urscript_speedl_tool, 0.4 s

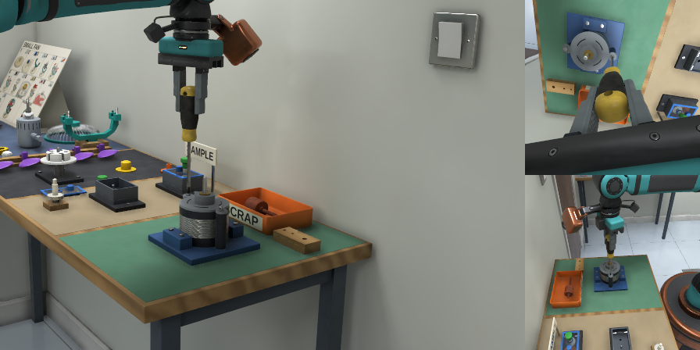R -124 191 1214, 0 100 0, -88 0 48, 31. Camera 442, 1 25 97, 100 -4 0

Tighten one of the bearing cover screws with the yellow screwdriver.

speedl(in_tool([0.003, -0.004, 0.000, 0.00, 0.00, 2.09]), a=5)
rq_move(204)
